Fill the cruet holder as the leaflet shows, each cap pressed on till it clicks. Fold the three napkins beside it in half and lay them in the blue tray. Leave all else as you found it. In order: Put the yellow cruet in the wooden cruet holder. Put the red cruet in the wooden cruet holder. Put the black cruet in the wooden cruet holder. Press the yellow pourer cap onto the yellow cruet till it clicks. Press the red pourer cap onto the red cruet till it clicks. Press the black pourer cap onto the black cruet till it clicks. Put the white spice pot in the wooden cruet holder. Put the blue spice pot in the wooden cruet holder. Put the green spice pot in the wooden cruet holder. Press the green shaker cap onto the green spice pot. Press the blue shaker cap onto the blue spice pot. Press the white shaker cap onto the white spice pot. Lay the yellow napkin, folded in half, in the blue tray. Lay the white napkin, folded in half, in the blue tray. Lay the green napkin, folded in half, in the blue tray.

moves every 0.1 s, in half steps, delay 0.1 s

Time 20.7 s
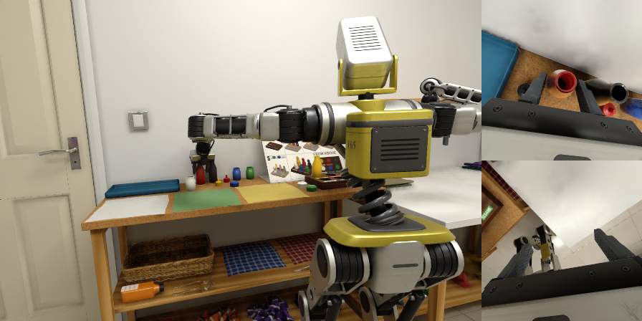C509 R676534505500600500598500479110e718507454 L443565573478582552592500539053e463508473

hold
L500500500500500500494
L503500501500500500494
L501500502500500500494
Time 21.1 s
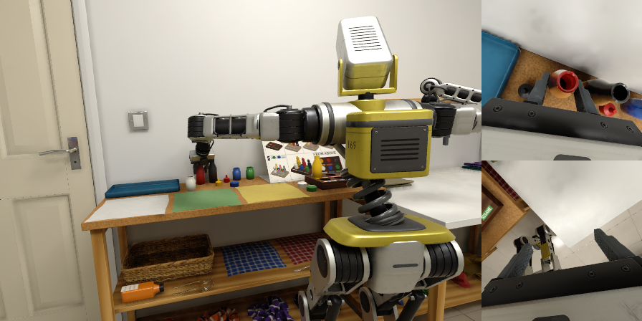C509 R676534505500600500598500479110e718507454 L443565573478582553592500539043e463509473

L500500500
L500500500500500500494
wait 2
L500480500
L502460499
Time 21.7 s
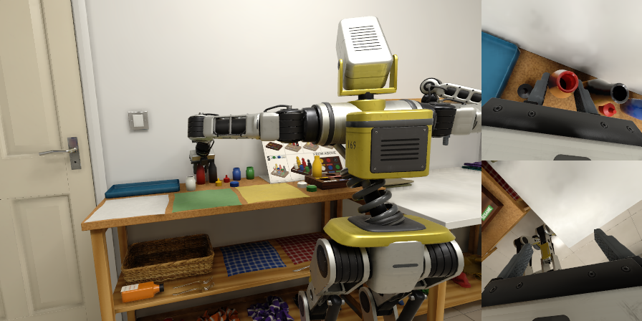C509 R676534505500600500598500479110e718507454 L443564573478582553592500539043e463508473

L515438493
L532430483
L554442472
L569462465500502500500
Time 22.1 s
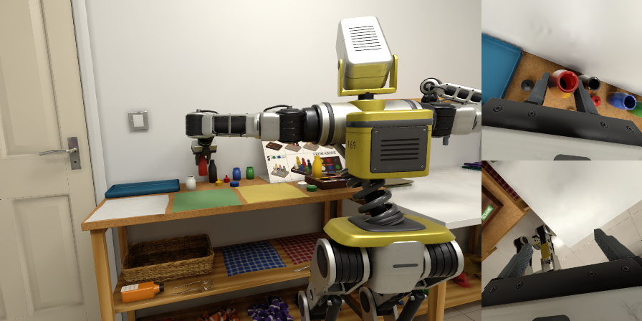C509 R676534505500600500598500479110e718507454 L448552570478582553592500539043e462506470

L576474463500504500500
L580476462
L582476461500504500500
L580478462
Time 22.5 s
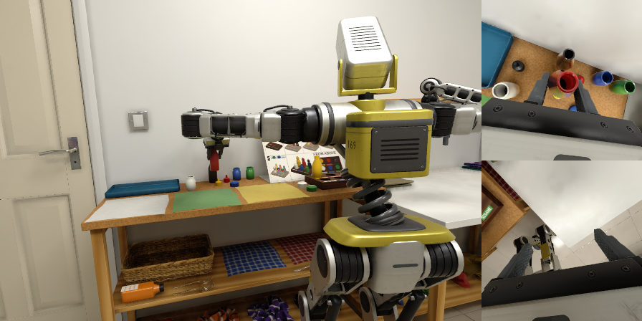C509 R676534505500600500598500479110e718507454 L467545561479581554593500537043e460505462

L580478460498502501500
L580478462498502501500
L581476464500504500500e503486503
L583478463
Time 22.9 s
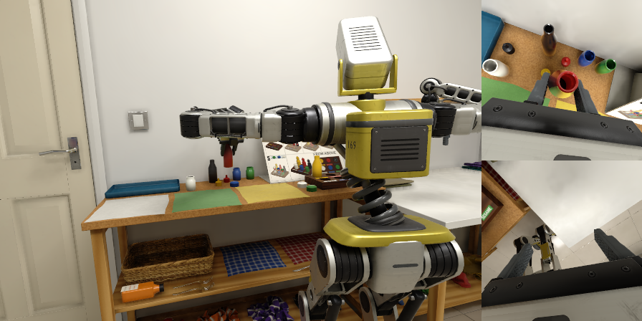C509 R676534505500600500598500479110e718507454 L481541554479582554593501536043e460505461

L583478465499504498500
L585480471
L585480477498504501500
L589482482
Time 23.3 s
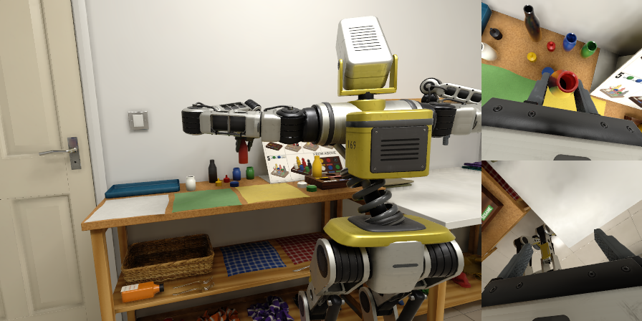C509 R676534505500600500598500479110e718507454 L499537547480582554594500534043e461502464

L591484488500504500500
L591484494e530466562
L590484499499504498500
L590486500500504500500
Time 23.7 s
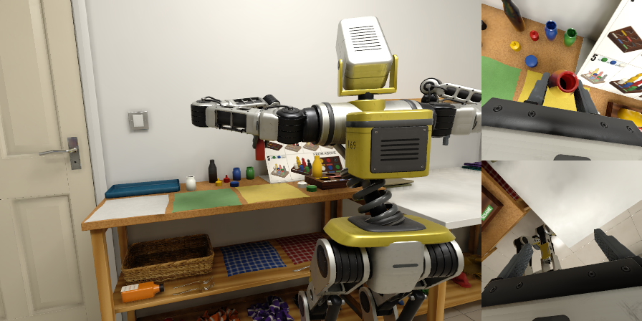C509 R676534505500600500598500479110e718507454 L521533545482582554595501531043e468494481

L591488502500504500500
L592488504500504500500
L592488504500504500500
L592488504499504498500
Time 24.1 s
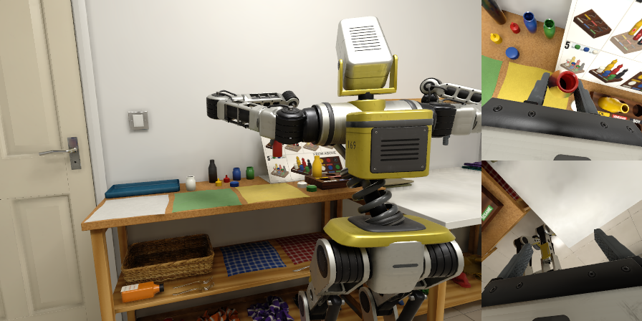C509 R676534505500600500598500479110e718507454 L541530546483582555596501528043e481488496

L590486505499504498500e571472551
L590486505502504499500e578472546
L590488507502504499500e581478543
L592490511500504500500e582484539
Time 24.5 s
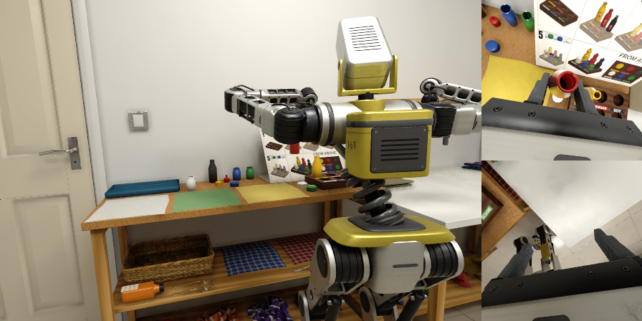C509 R676534505500600500598500479110e718507454 L560527548485582556597500526043e497483506

L589494516e584488534
L588496520
L588496524
L588498526
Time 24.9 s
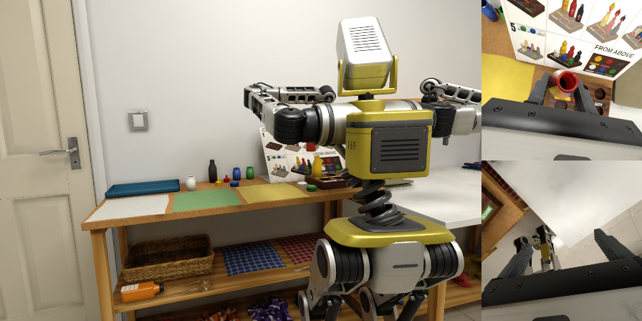C509 R676534505500600500598500479110e718507454 L579526552485582555597501525043e516481513

L586500527
L582508526
L568530522
L549556516
